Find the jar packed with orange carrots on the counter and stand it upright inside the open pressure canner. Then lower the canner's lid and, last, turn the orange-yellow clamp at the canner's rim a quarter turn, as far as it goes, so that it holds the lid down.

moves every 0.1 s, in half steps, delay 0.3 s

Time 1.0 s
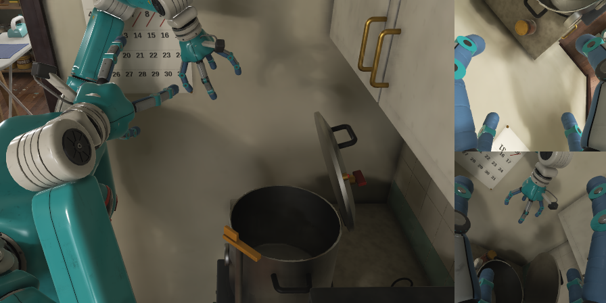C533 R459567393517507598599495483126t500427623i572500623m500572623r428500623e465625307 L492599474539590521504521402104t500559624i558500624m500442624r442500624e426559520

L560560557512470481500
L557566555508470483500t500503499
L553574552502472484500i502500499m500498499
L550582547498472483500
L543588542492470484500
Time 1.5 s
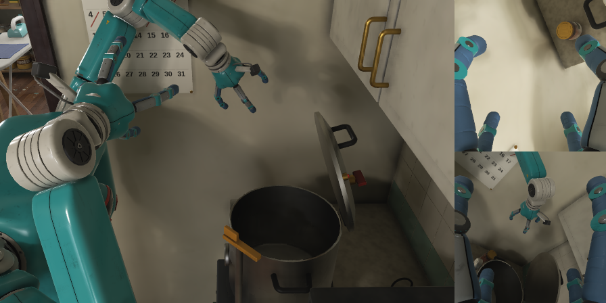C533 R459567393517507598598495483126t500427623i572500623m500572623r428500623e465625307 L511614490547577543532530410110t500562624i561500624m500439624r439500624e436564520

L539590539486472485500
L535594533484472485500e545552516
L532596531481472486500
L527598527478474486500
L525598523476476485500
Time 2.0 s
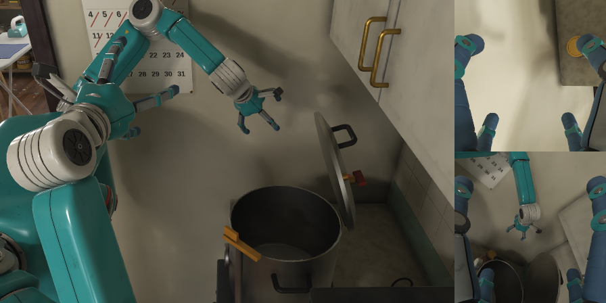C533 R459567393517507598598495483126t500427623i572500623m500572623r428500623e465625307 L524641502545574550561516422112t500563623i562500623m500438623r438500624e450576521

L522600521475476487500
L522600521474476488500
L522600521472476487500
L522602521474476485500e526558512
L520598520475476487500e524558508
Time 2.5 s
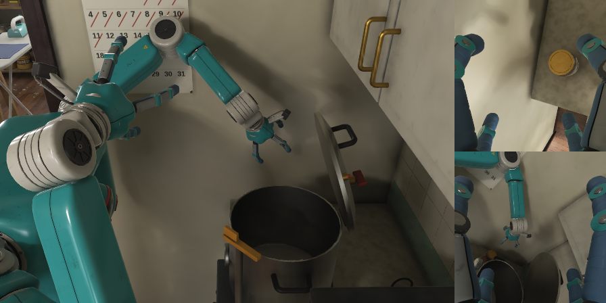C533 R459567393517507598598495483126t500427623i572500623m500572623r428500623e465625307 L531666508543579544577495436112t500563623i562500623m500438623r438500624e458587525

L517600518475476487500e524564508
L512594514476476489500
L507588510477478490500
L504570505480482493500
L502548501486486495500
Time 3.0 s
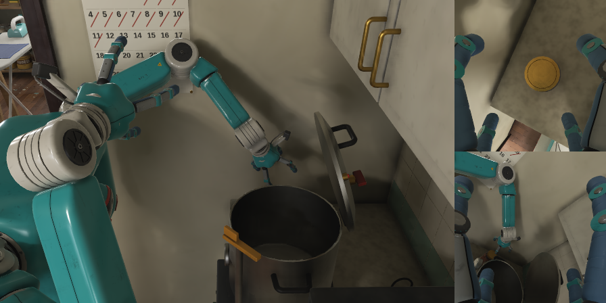C533 R459567393517507598598495483126t500427623i572500623m500572623r428500623e465625307 L537696513543584534588471461112t500563623i562500623m500438623r438500624e466607528

L500526500492492497500
L497508500
hold
hold
hold
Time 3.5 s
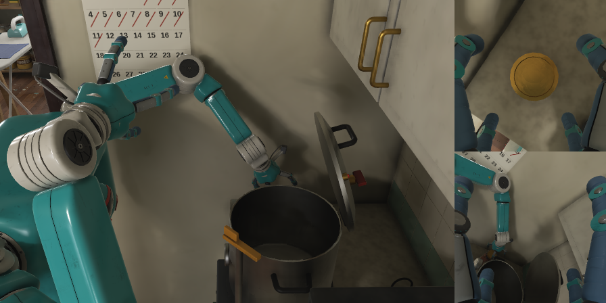C533 R459567393517507598599495483126t500427623i572500623m500572623r428500623e465625307 L537708514542586529590464475112t500563623i562500623m500438623r438500624e468616529

hold
hold
L497494500
hold
L497494500
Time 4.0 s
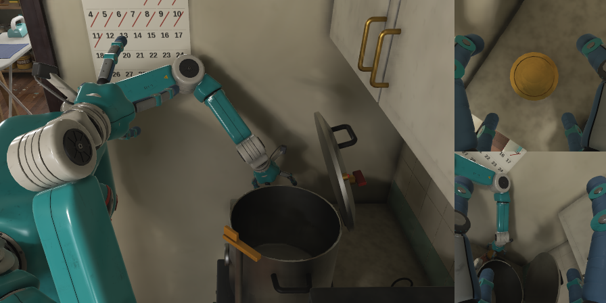C533 R459567393517507598599495483126t500427623i572500623m500572623r428500623e465625307 L537708514543586529590464475112t500563623i562500623m500438623r438500624e468616529

hold
hold
L504516501
L512536501t500495500i495500500m500505500r503500499
L514552501498500499500r504500499
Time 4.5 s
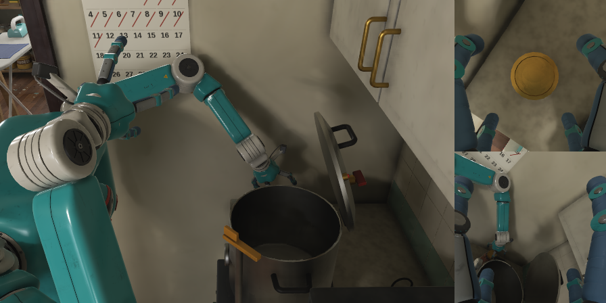C533 R459567393517507598599495483126t500427623i572500623m500572623r428500623e465625307 L537708514543586529590464475112t500563623i562500623m500438623r438500624e467616529

L516554502i496500500m500504500r504500500e517540478
L509554502t500490501i486500501m500514501r513500501e516544479
L504548501t500499500i499500500m500501500r501500500e508538486
L500548500t500493501i485500501m500515501r515500501
L499544502t500504499i506500499m500494499r495500499
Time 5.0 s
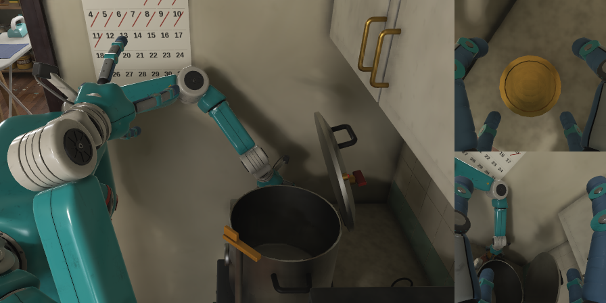C533 R459567393517507598599495483126t500427623i572500623m500572623r428500623e465625307 L541721515543586528590464475100t500557623i557500623m500443623r443500623e471625525

L497540500
L500530500i509500499m500491499r491500499
L498514499m500495500r495500500
L497502500t500501500m500499500r498500500
hold
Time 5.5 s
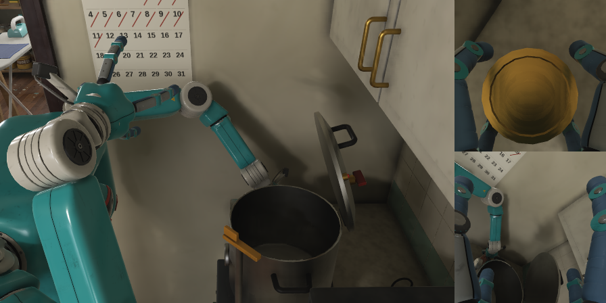C533 R459567393517507598599495483126t500427623i572500623m500572623r428500623e465625307 L541732515543586528590464475098t500556623i555500623m500445623r445500623e472634523

Lt500492500i495500500m500504500r504500500
Lt500486500i488500500m500512500r512500500
Lt500488500i488500500m500512500r512500500
Li488500500m500512500r512500500
Lt500497500i495500500m500499500r510500500
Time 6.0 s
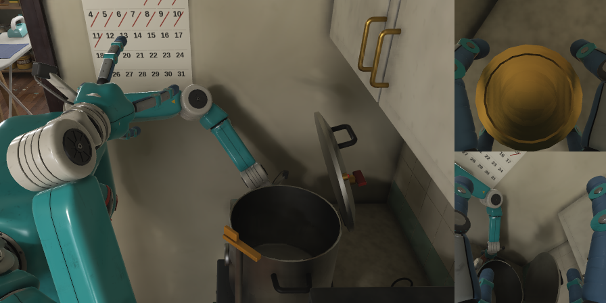C533 R459567393517507598599495483126t500427623i572500623m500572623r428500623e465625307 L541734515543586528590463475093t500551623i554500623m500445623r445500623e472636522

Li499500500m500499500r499500500
L500496500t500501500i488500499m500513499r512500499
Lt500484497i465500490m500538491r535500491
Lt500469491i449500476m500554477r553500477
Lt500465488i447500471m500556473r556500472
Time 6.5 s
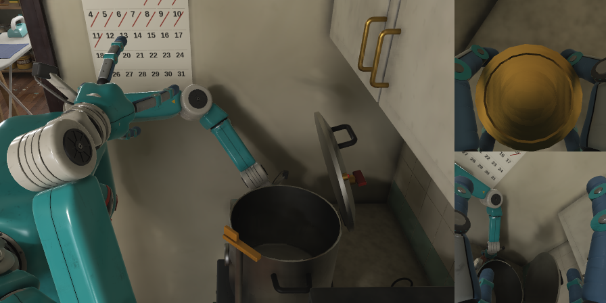C533 R459567393517507598599495483126t500427623i572500623m500572623r428500623e465625307 L541733515543586528590464475082t500545623i546500623m500449623r451500623e472636522

L498494499
L497478498
L496458499
R496496499 L500434500
L497426498
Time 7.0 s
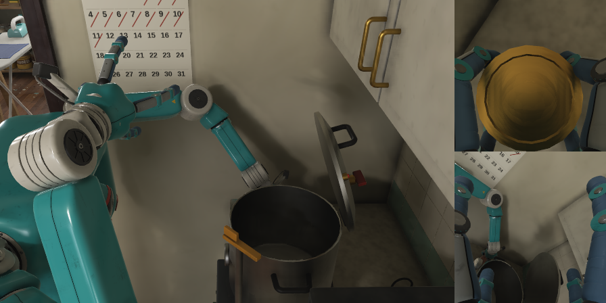C533 R459567393517507598599495483126t500427623i572500623m500572623r428500623e465625307 L541733515542586528590464475076t500543622i543500623m500453623r454500623e472635522

L497436498
L497458500
L497478500
L498486499
hold
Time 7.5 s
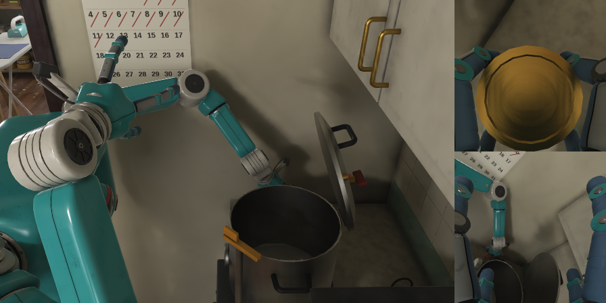C533 R459567393517507598599495483126t500427623i572500623m500572623r428500623e466625307 L541719515543586528590464475076t500543622i543500623m500453623r454500623e470625526

hold
L504468495500490500500e504482488
L510438493501480498500
L518406486502472497500
L517392480501468498500
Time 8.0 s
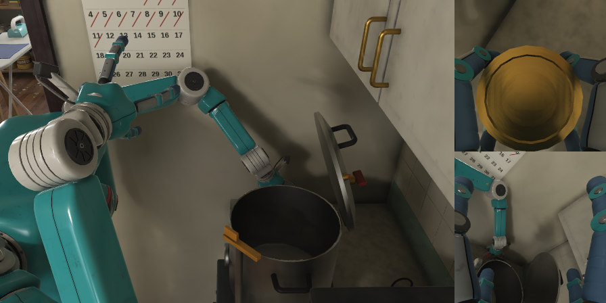C533 R459567394517507598599495483126t500427623i572500623m500572623r428500623e466625307 L541717515542586529590464477076t500543622i543500623m500453623r454500623e471623525

L513384472501474498500
L505384469501480498500
L496386465502490497500
L489388457502500497500e488436483
L479390452503510500500
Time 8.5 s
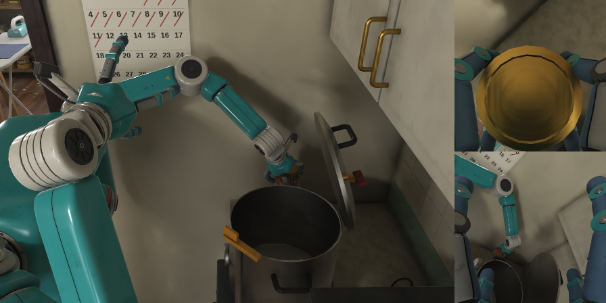C533 R459567393517507598599495483126t500427623i572500623m500572623r428500623e466625307 L546691510535585540593462499076t500543622i543500623m500453623r454500623e471611520

L471394449503516500500
L468398446501522498500
L466402442501528498500m499555472
L462406437500530500500
L461410431500530500500
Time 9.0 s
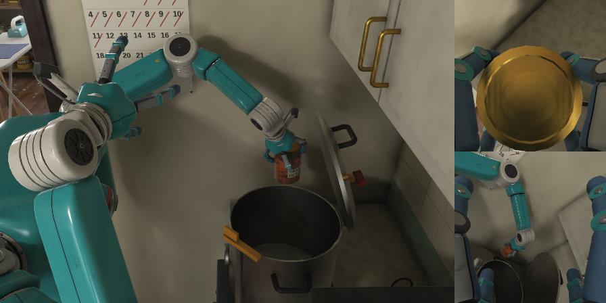C533 R459567393517507598599495483126t500427623i572500623m500572623r428500623e466625307 L541664497540584538591461489076t500543622i543500623m500453623r454500623e465595518

L464422421498532503500e480460487
L467438411498534506500e488468479
L471466401497536508500m499555472e504484468
L479496397494534511500m499555472e517500460
L490530403494528511500m499555472e529518451
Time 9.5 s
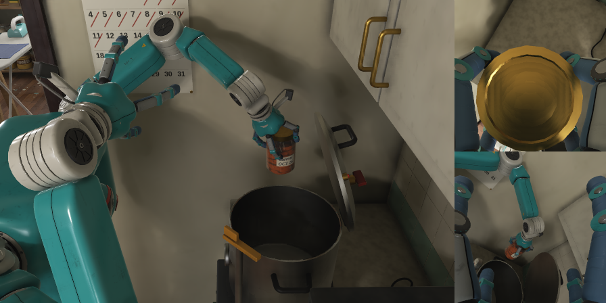C533 R459567393517507598599495483126t500427623i572500623m500572623r428500623e466625307 L533644477548585524585463463076t500543622i543500623m500453623r454500623e459583517

L502558417497520508500m499555472e537532450
L512578437498512506500m499555472e540544453
L520590450499506502500m499555472e540550453
L521598461m498554472e536558455
L523598465m498555472e533562455
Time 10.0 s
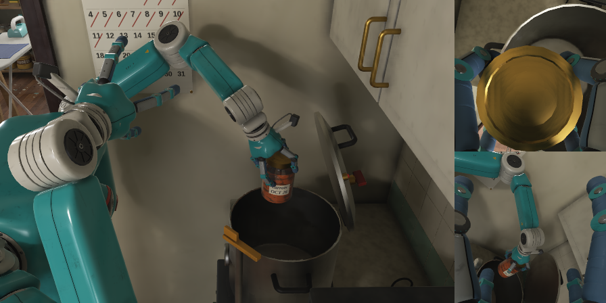C533 R459567393517507598599495483126t500427623i572500623m500572623r428500623e466625307 L532655453544589511578468446076t500543622i543500623m500454623r454500623e467589504

L527598467m498555472e532570454
L525594469m498555472e527570453
L521590471m498554472e521570456
L518584476m498554472e517568458
L511576486m498554472e511560468
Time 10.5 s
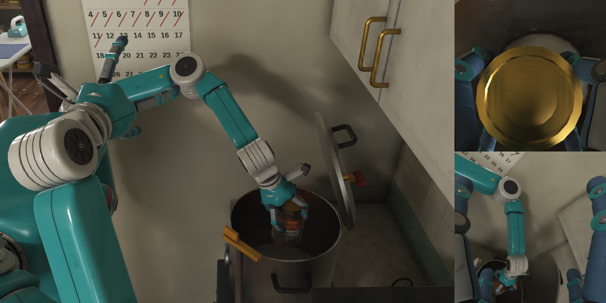C533 R459567393517507598599495483126t500427623i572500623m500572623r428500623e466625307 L539683443544589510577468445076t500543622i543500623m500453623r454500623e476607492

L503566492m498555472e506548479
L500550497m498554472e502536487
L497534500m498554472
L497520500m498555472
L496516499m498554472
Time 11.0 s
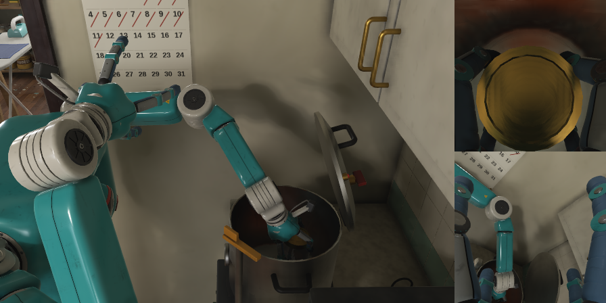C533 R459567393517507598599495483126t500427623i572500623m500572623r428500623e465625307 L542703440544589510577468445076t500543622i543500623m500453623r454500623e478620485

L496512499m498554472
L497510500m498554472
Lm498554472
Lm498554472
Lm498554472
